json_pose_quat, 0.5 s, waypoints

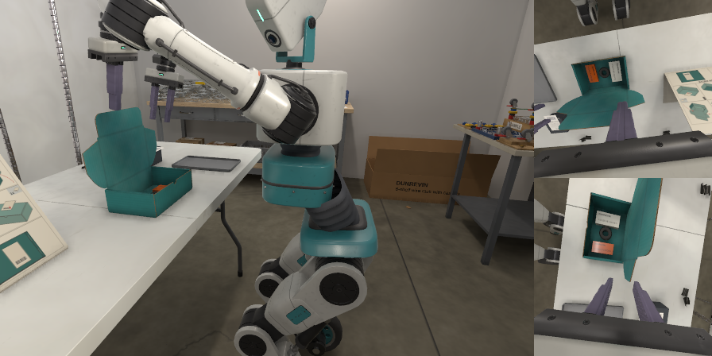R 583 -181 989, 14 16 -98, 99 -1 14, 47. L 543 104 1064, 20 -6 -98, 0 100 -6, 0. Base. Camera -34 842 1157, 19 -92 -33, -98 -21 2
{"right": {"position": [0.583, -0.181, 0.989], "rotation": [0.007, -0.703, -0.703, -0.107], "gripper": 0.047}, "left": {"position": [0.543, 0.104, 1.064], "rotation": [0.103, -0.001, 0.994, -0.029], "gripper": 0.000}, "base": [0.000, 0.000, 0.000]}

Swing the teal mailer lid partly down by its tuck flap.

{"right": {"position": [0.605, -0.178, 0.988], "rotation": [0.002, -0.702, -0.704, -0.109], "gripper": 0.042}, "left": {"position": [0.614, 0.047, 1.062], "rotation": [0.122, 0.003, 0.993, -0.001]}}
